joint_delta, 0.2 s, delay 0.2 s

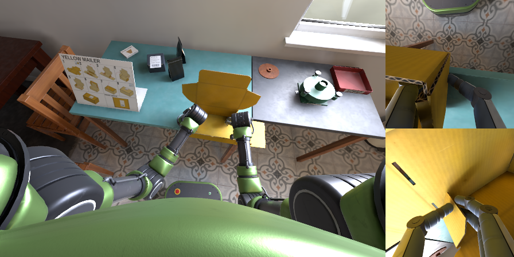R joints -5 -6 108 -23 -91 -54, 515 -199 824, 53 23 -82, 31 85 43, 2, tips 0 -2 141, 12 18 148, -12 16 147. L joints -31 6 95 -35 -106 -71, 476 46 807, 13 -12 -98, 13 99 -11, 3, tips 0 2 142, 12 -18 145, -12 -18 146. Torso joints 638. Base. Camera 94 2 1622, 43 2 -90, 5 -100 0

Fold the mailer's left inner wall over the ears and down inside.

R562464536522628278519t500483504i500501499m500503500 L500500499500500501497t500476484i500517493m500519492 B500500500
